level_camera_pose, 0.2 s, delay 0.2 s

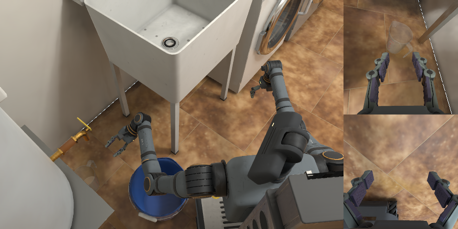R 450 1281 918, 0 100 0, 100 0 8, 106. L -340 1298 621, -71 60 -37, -64 -34 69, 49. Camera 1574, -3 85 53, 100 3 0
R612820480500600500600500508106 L415825405429560463436466569049

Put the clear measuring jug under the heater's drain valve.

L402833393435567465438479575049
